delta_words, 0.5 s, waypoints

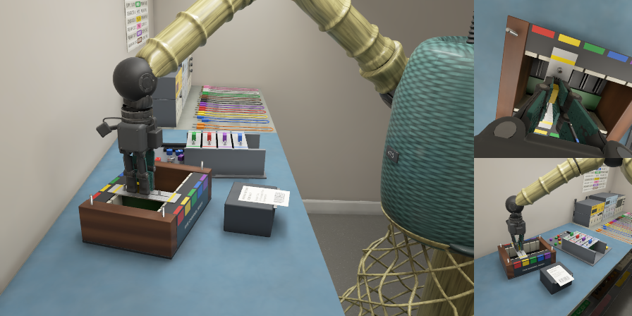R -195 397 796, 0 100 -1, 24 1 97, 11. Base. Camera 511, 2 38 93, 100 -4 0

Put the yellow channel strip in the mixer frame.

R up 2 tipright 1 open 19 B500500500
